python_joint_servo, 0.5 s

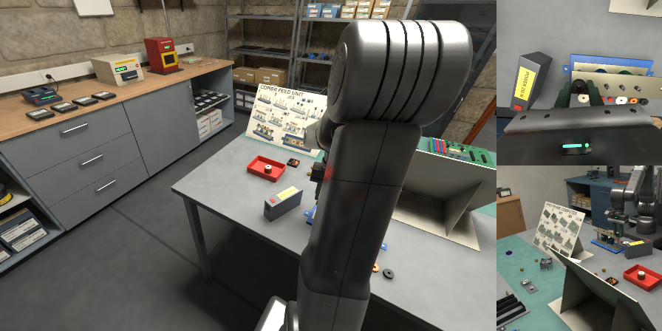R joints -23 24 97 0 58 -167, 465 102 108, 0 0 -100, 17 -99 0, 31. Torso joints 419. Base. Camera -96 47 625, 67 42 -61, 53 -85 0
arm.servo_j([-0.403, 0.421, 1.699, 0.003, 1.019, -2.907])
arm.gripper.move(0.031)
torso.move(0.419)
base.move(0.000, 0.000, 0.000)

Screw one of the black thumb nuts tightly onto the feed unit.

arm.servo_j([-0.404, 0.422, 1.697, 0.003, 1.021, -2.791])
arm.gripper.move(0.000)
